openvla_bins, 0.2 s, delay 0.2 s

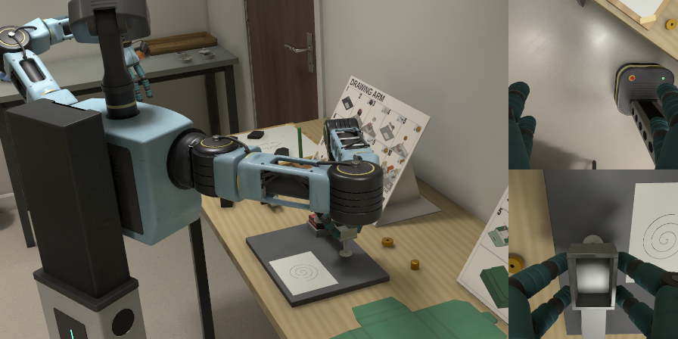R 197 127 1493, 7 91 41, -94 19 -27, 35, tips 19 -26 130, 19 25 131, -19 25 131, -19 -26 131. L -357 -219 1905, 8 91 40, 77 20 -61, 112, tips 19 66 131, 19 -66 131, -19 -66 131, -19 66 131. Base. Camera 830, -8 -91 -40

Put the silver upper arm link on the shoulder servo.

128 132 130 128 128 128 45 128 128 128 128 128 128 128 128 128 128 128 128 128 128 128 128 128 128 255 128 128 128 128 128 128 128 128 128 128 128 128 128 128 128
